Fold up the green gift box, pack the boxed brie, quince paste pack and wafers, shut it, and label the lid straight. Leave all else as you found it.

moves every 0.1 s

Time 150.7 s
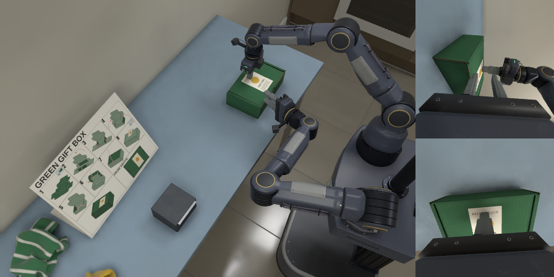C558 R545800517500600500552500585000e614715489 L558792487442517579490402514031e547773377

R519492488 L483490460499514499500e487481427
R521497487 L483491460499514500508e494480426
R515502490 L481491460499514500500e502479429
R508506495 L483492464499513499504e507478437
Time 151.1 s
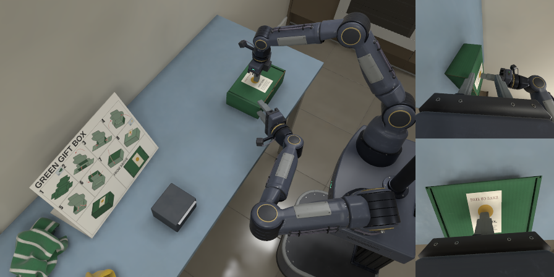C558 R552798513500600500552500585000e619708488 L550788470459519589492402518046e544765347

R504509498 L486493472499511499500e509483451
R502508500 L493496483499507499500
L497498492
R502501499
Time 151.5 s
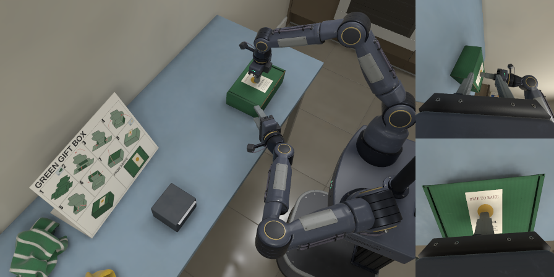C558 R552800512499600500552500585000e619708488 L546786462469521593493402520050e547759333

R505495498
R511492494
R519492488
R521498487
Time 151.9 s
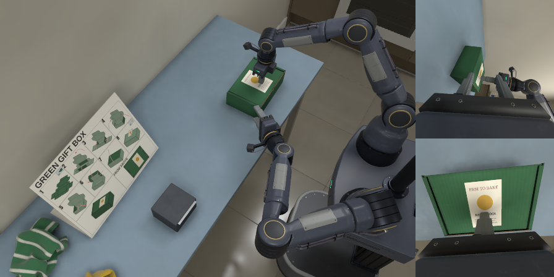C558 R557798509500600500552500585000e623704487 L546786462469521593493402520050e547759333

R516503491
R508507495
R503508498
R501507499
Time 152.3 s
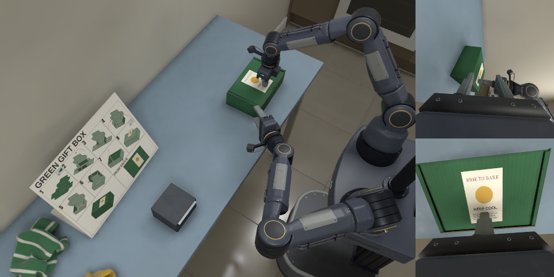C558 R560800507500600500552500585000e625702486 L546786462469521593493402520050e547759333

hold
hold
hold
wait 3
L501500502
